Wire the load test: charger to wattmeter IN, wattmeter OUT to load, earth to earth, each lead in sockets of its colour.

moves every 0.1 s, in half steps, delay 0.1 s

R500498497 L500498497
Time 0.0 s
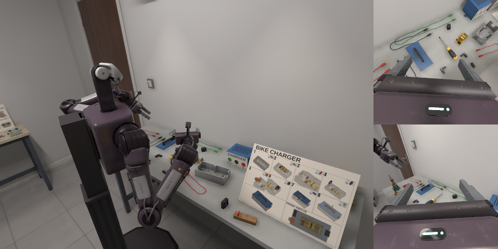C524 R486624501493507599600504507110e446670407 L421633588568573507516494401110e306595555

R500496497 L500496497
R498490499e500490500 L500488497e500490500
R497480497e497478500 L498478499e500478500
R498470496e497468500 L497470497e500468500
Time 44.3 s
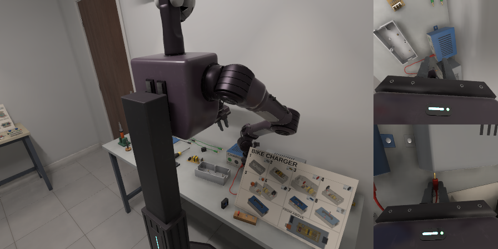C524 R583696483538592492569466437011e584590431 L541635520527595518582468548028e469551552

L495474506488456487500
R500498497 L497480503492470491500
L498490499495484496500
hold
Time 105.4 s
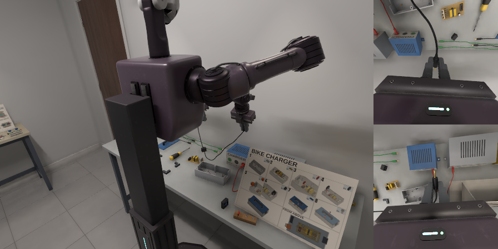C524 R564628493519594528574505433012e590528421 L514628539525594521434500575012e431549555

R561510537496502499500 L568508532499490502500
R575514541493502499500 L583512535499488502500
R580522524490500502500 L592516522499490502500
R578528499488500505500 L591518499499492502500
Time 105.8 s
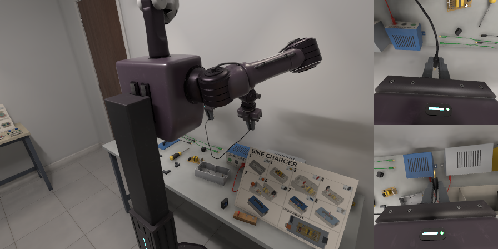C524 R577630501520595524574502433012e589530424 L528630546522595522429500571012e444551554

R560538462487500510500 L580522463497494503500e601512468
R539550433485500514500e512534474 L564530431497496503500e591516465
R519564426487500512500e511544475 L547546421499500502500e574526463
R502574433491500508500 L530560425499500502500e557536465
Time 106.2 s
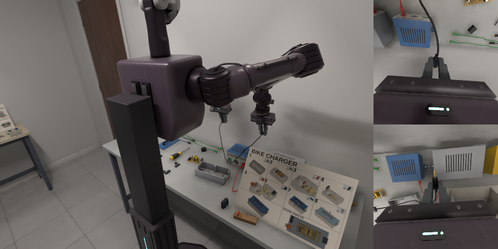C524 R591640495512598514574500433012e591535420 L546636540518596521426500567012e465554548

R492580442492500506500e506550487 L515574436e542544467
R489580448493500505500e503558487 L503584444497500500500e529548470
R489582451493500505500 L498588448e525548468
R490582457495500503500 L497588445e524548466
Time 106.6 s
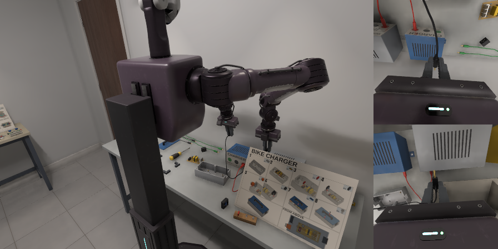C524 R591657481506600507574500433012e592545415 L551653525517597520426499567012e475563540

R491576468497500503500 L499588446e523548461
R494568479e492554506 L499586452e521548460
R498566490e489556509 L498580466e516542463
R498568496500500500500 L496574480e510538467
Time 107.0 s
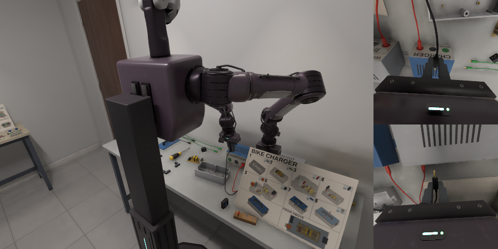C524 R589675474504600504574500433012e592555415 L551673513517597519426500567012e480573532

R496566502 L497570492e509534468
R496564502 L496568499e507532467
R497552500 L496556499
R497538497 L497542497
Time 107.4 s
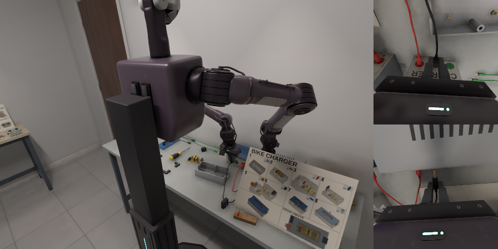C524 R589691474504600504574500433012e588565420 L551690511517597519426500567012e482581525

R497520497 L498522499
hold
hold
hold
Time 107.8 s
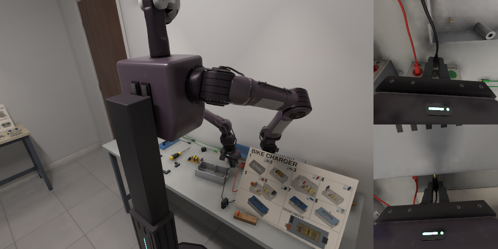C524 R589696473504600504574500433012e587569422 L551696510517597519426500567012e482584521

hold
hold
R496496502 L496498502
hold
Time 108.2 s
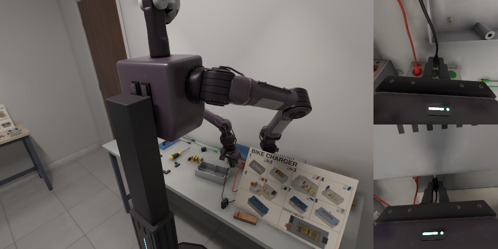C524 R589696474504600504574500433012e587569422 L551696511517597519426500567012e482584521

hold
hold
R497498500 L499498502
L502498504
L505496507
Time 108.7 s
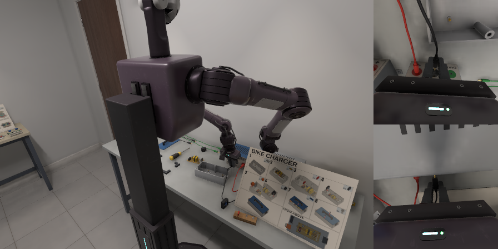C524 R589696474504600504574500433012e587569422 L551696511517597519426500567012e482584521

L505498507
L503498508
L503498508
L505498510
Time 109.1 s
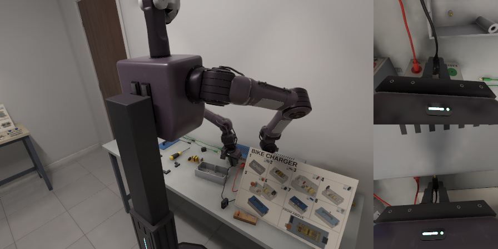C524 R589696474504600504574500433012e587569422 L553696513517597519426500567012e483584521

L505498507
L505498510
L505496510
L506496511
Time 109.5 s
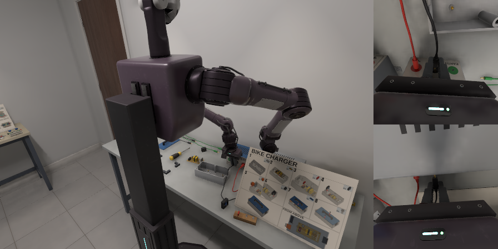C524 R589696474504600504574500433012e587569422 L554696514517597519426500567012e484584520

L508496512
L508496512
L510496513
L513498516
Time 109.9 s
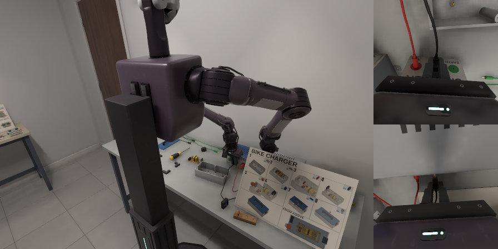C524 R589696474504600504574500433012e587569422 L555696515516597518426500567012e484584519

L514498520
L514498520
L514498520
L499500502500500500500
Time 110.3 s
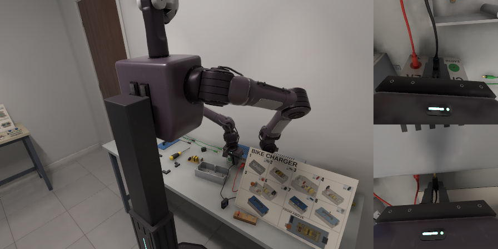C524 R589696474504600504574500433012e586569422 L556696516516597518426499567012e485584517

L499498502503500497500
hold
hold
hold
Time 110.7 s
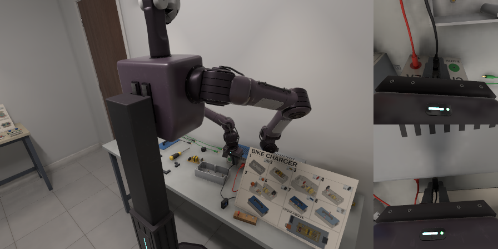C524 R589696474503600504574500433012e587569423 L556696516516597519426499567012e485584518

hold
L497498500500500500500
hold
hold
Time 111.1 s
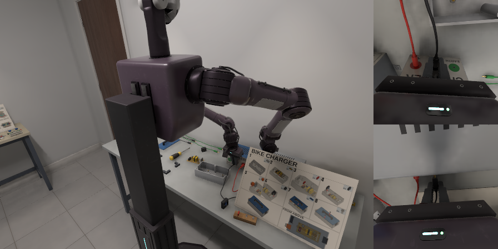C524 R589696474504600504574500433012e587569422 L556696516516597518426499567012e485584518

hold
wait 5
R500498500 L496498499500500500517
R503498503
R506498505
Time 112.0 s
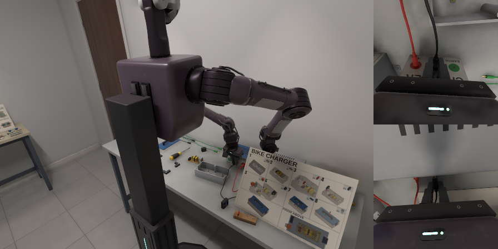C524 R590696474504600504574500433012e587569422 L556696516516597518426499567012e485584518

R505498507
R503498508
R503498508
R505498507
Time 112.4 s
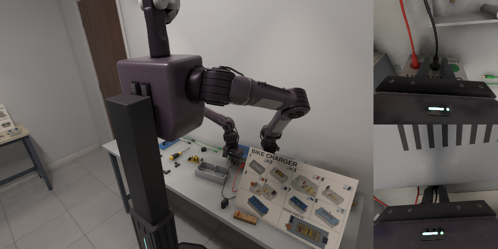C524 R591696476504600504574500433012e586569424 L556696516516597518426499567029e485584518

R505498507
R505498507
R505498507
R508498509
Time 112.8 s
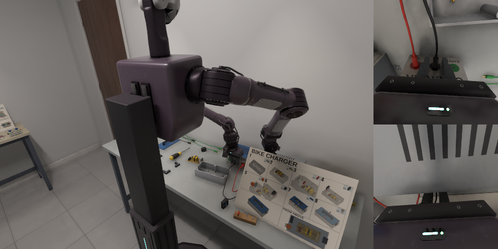C524 R593696477503600504574500433012e586570425 L556696516516597518426499567029e485584518

R509498511
R508498509
R510498513
R511498515
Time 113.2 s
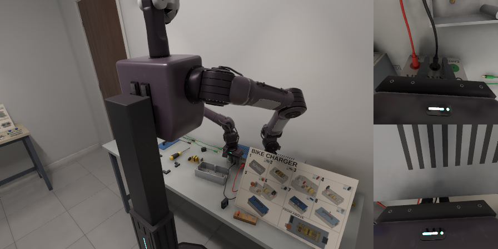C524 R594696478503600504574500433012e585570426 L556696516516597518426499568029e485584518

R513498516
R513498516
R516498519
R520498523
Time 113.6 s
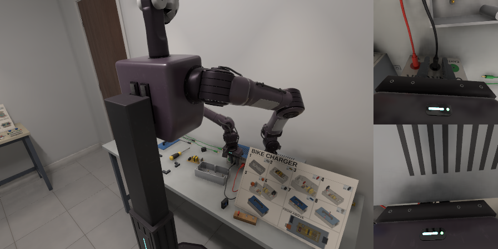C524 R594696479502600503574500433012e584571428 L555696516516597519426499568029e485584518

R499500502501500498500
R499498502
R499498502501500498500
hold
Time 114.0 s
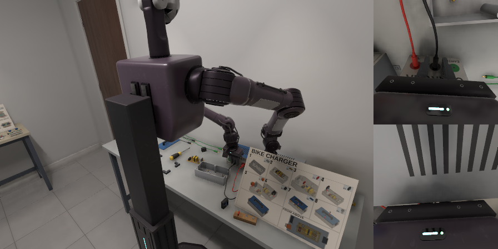C524 R594696479502600502574500433012e584570428 L556696516516597518426499567029e485584518

hold
hold
R497498500503500497500
R494498498503500497517
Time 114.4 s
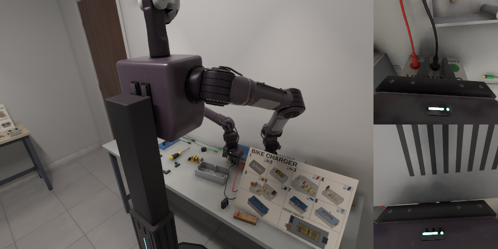C524 R594696479503600503574500433012e584570428 L556696516516597518426499568029e485584518

hold
hold
hold
hold
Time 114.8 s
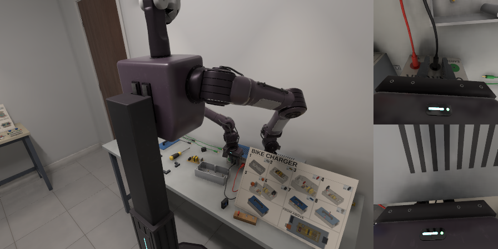C524 R594696479504600504574500433029e585570427 L556696516516597518426499567029e485584518

hold
R498494499 L497494500
R498472499 L496476499
R500446500 L493454496500502500500
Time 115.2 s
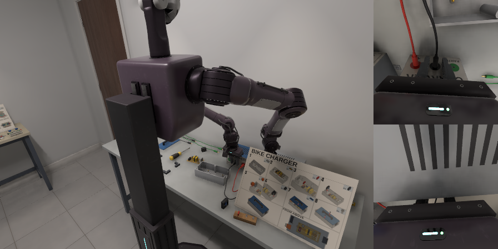C524 R594695479504600504574500433029e585570426 L556695516516597518426499568029e485584518

R499418502 L487430500503510500500
R497400500 L482416503504520501500e485452551
R497392500 L475414510507538504500
R497392500 L469420518510552506500
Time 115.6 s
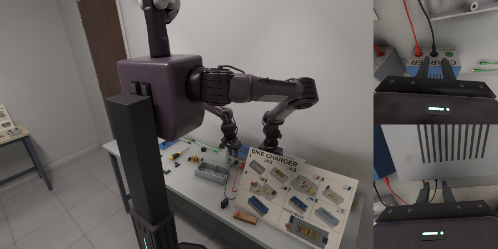C524 R594676479504600504574500433029e590560420 L553679516518597519435497576029e481577528

R499392502 L468426522512558508500
R499392502e507444480 L468428522512560508500
R499390502 L469428521513560509500
R497392500500504500500 L468430522515560507500
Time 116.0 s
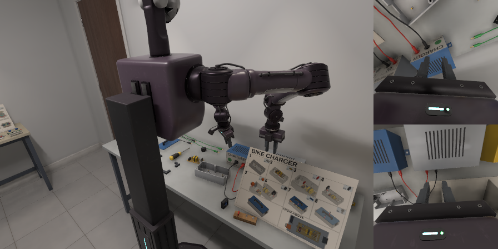C524 R594652479504600504574500433029e593547413 L547662521521596519475486596029e475563540

R493404499504522498500 L468430522515560507500
R487418500507542498500 L469428521515558507500e472434523
R483448501511556499500e499488480 L469428521518558507500e467434519
R480478501514564499500 L469428521518558507500e464436517
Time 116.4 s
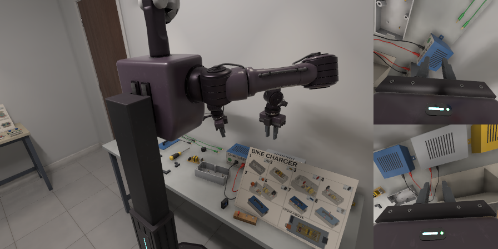C524 R593633479506600508557503418029e593539405 L540647526525595520521475594029e468548547

R477490502515566497500 L472432521515556507500e463438513
R479494500516566500500 L473442519515550507500
R479492500517568502500 L477454514512538505500
R479492500519568503500 L484468510509526502500
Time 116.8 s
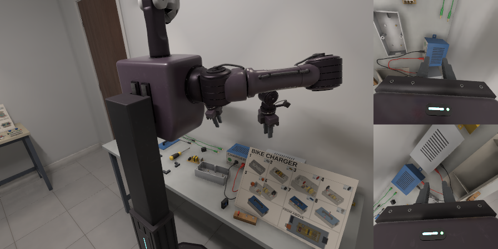C524 R589630480513598515510514401029e593539401 L534632530528594520558466574029e459534550

R480492499520566504500 L490482505506514502500
R480494499522564505500
R482494500522562505500
R482492500520558507500e500500497
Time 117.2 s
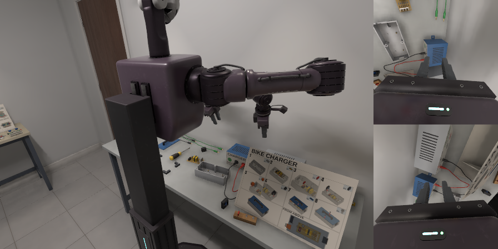C524 R585629480519596522461528412029e593542397 L533629531529593521565465568029e456531551

R484492500516546506500
R489494501513532503500
R490498499506516502500
hold
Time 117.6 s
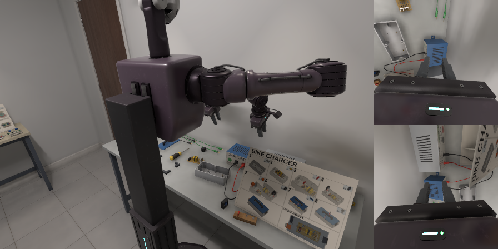C524 R582628480523593527435535433029e593543395 L533629531529593521565465568029e456531551

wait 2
R498498499
hold
B501503500
B502509501
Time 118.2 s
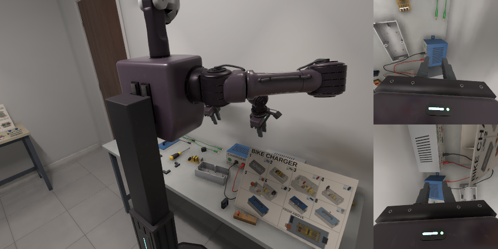C524 R582628480523594527435535433029e593543395 L533629531529593521564465568029e456531551

B504515503
B506521504
B508527505
B510534506
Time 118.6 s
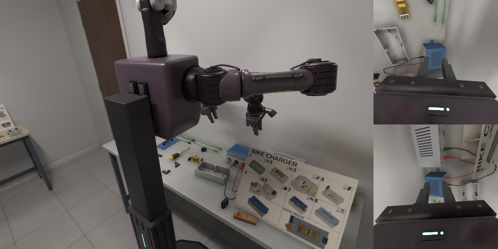C524 R578628487523594527435535432029e590543402 L528629538529593521564465568029e451531556

B511539507
B512543508
B514547509
B515551509
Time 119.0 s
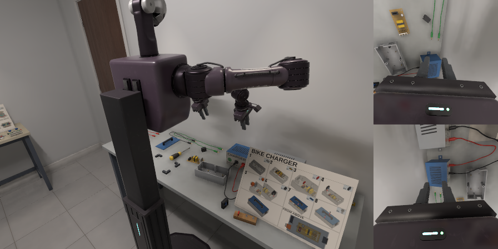C524 R566628506522594527437535431029e581543420 L515629556528593522562465570029e439531570

B516554510
B516558511
B517561511
B518564511
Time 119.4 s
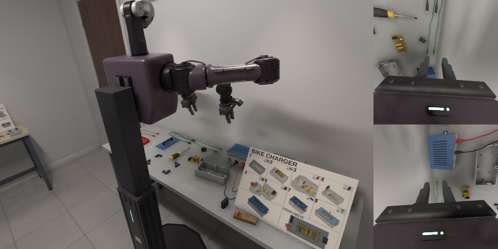C524 R550628531521594528439535429029e568543444 L498629579527593523560465572029e421531591

B519565512
B519566512
B519566512
L500498497 B519567512
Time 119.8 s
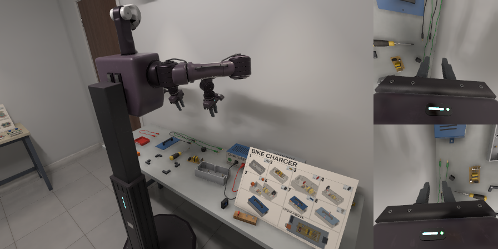C524 R530628560520594529442535426029e551543474 L475629606527593524557465574029e399531615

B518566512
B518564512
B518562511
B517560511
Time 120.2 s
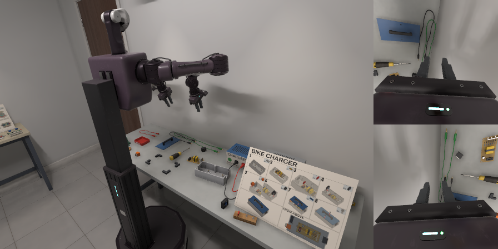C524 R508628588519594529445535424029e532543502 L452629632526593525555465576029e376531638

B516557510
B515553510
B514549509
B513545508
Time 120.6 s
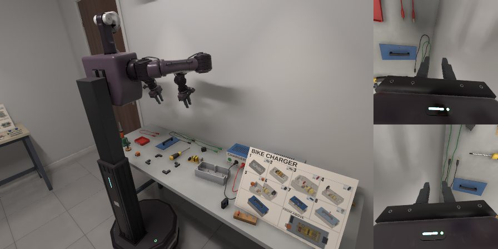C524 R489628612518594530447535423029e516543527 L432629654525593525552465578029e355531658

B512541507
B510535507
B508529506
B507524504
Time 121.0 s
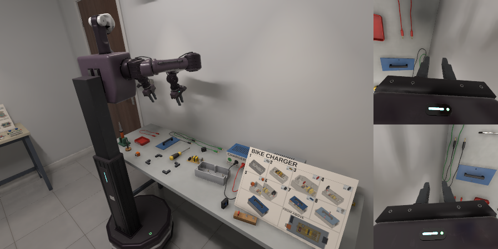C524 R475628628518594530449535421029e503543545 L417630669525593526550465579029e339531671

B505518503
B504512502
B502506501
hold
